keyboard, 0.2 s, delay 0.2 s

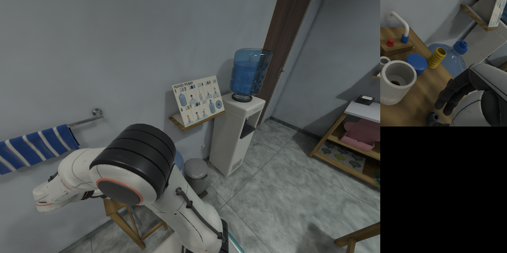R -357 657 318, 1 100 0, 54 -1 84, 24, tips 21 44 176, 34 89 178, 9 89 178, -14 57 94, -30 55 85. Base. Camera 698, 0 59 80, 100 0 0

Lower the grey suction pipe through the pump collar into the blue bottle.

> f3
